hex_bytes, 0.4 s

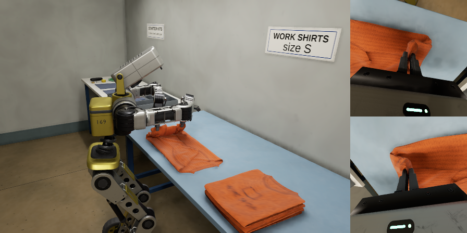R 57 630 1572, -17 94 30, 46 34 -82, 5. L -102 627 1495, -7 99 12, -48 -14 87, 8. Base. Camera 724, 1 34 94, 100 -2 0

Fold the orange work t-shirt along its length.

7FE8327EB800800800F5A7FC7CC7F98018027F1EDA800800800
